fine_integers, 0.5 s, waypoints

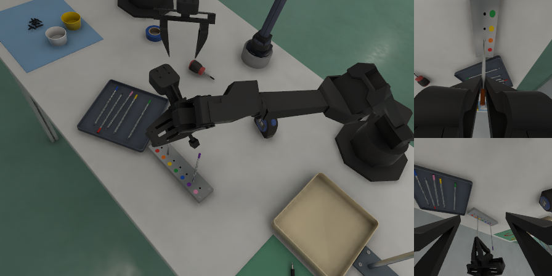R 312 -77 166, 40 37 -84, -68 74 0, 66. L 492 40 131, -9 -49 -87, 98 -19 0, 3. Camera 785 295 713, -48 -25 -84, -63 77 14
31153,-7667,16626,-9452,24153,2738,6600,49174,4001,13111,21222,17558,-5683,335

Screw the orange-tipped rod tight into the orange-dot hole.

31154,-7663,16625,-9462,24164,2724,6600,49086,4057,13129,22663,15872,-6180,0
